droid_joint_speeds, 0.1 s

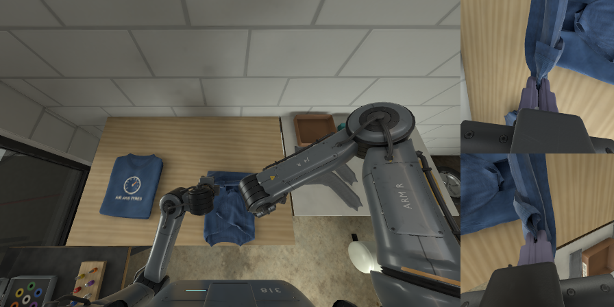R joints 89 13 -123 129 -76 -43 119, 333 -93 247, 41 -1 -91, 91 -2 41, 3. L joints -12 2 -19 129 -67 -100 -8, 339 85 249, 41 -1 -91, -91 3 -41, 6. Torso joints 698. Base. Head 0 69. Camera 215 0 924, 36 0 -93, 0 -100 0

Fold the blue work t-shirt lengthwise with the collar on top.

[0.01, 0.02, 0.00, 0.00, 0.01, 0.00, -0.03, 1.00, 0.02, -0.01, -0.01, -0.02, 0.00, 0.00, 0.00, 0.95, 0.000, -0.116, 0.005, 0.00, 0.00, 0.00]
